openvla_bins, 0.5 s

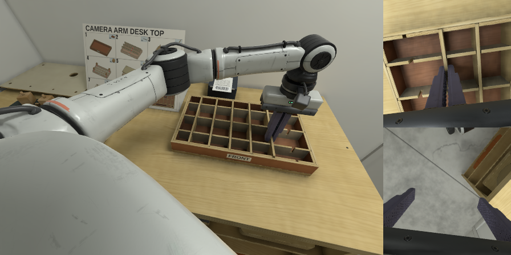R 451 295 125, 0 69 72, -28 -69 66, 128. L 249 29 531, 0 70 71, -98 -15 15, 5. Base. Head 41 46. Camera 456, 0 -69 -72

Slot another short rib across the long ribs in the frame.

128 128 128 128 128 128 255 128 131 131 130 128 128 0 128 128 128 128 128
